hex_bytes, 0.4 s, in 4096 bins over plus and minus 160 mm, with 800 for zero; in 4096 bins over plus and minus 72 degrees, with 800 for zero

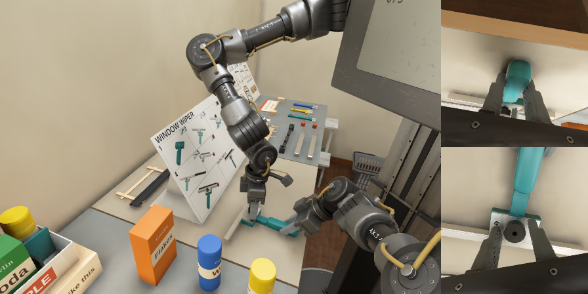R 111 559 573, 0 100 -1, -7 -1 -100, 38. L 205 576 522, -50 83 27, -48 0 -88, 25. Base. Camera 594, 1 51 86, 100 -2 0

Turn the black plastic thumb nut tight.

8017FA8037FF7FD7F8FFF800800800800800800FCA800800800
